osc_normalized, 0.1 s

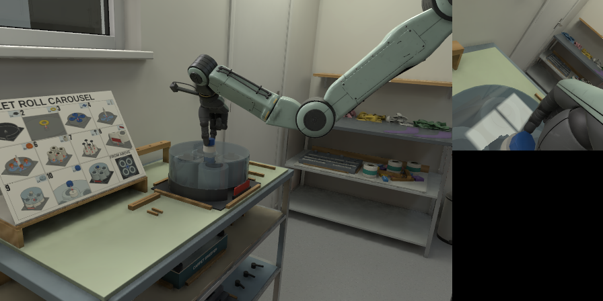R 701 72 1059, 0 0 -100, 27 -96 0, 23, tips 20 27 148, 20 85 150, 9 53 83, -13 49 75. Base. Camera 23 988 1342, 53 -80 -27, -82 -56 5

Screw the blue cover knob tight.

[0.001, 0.000, -0.003, 0.000, 0.000, 0.230, 0.60, 0.000, 0.000, 0.000, 0.000, 0.000, 0.000, 0.000, 0.000, 0.000, 0.000, 0.000, 0.000, 0.000, 0.000, 0.000]
